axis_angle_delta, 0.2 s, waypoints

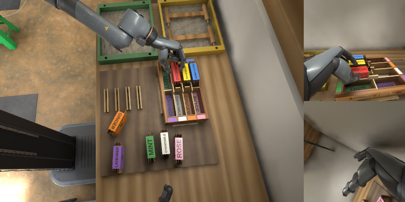R 530 -241 336, 75 66 1, 64 -72 -26, 96, tips 17 -13 122, 29 106 124, 6 107 125, -18 107 121. L 593 188 105, 19 -59 -78, -98 -19 -9, 15, tips 16 -24 123, 25 -66 125, 6 -45 63, -14 -42 57. Camera 471 -152 722, 3 34 -94, 99 -10 0

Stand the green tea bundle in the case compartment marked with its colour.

right position: 0.0 0.0 0.0
left position: 0.0 0.0 1.0; rotation: -0.38 0.53 -0.76 0.1; gripper: 1.5; thumb: 0.0 0.0 0.0; index: 0.0 -0.2 0.0; middle: 0.0 0.1 0.6; ring: 0.0 0.1 0.5
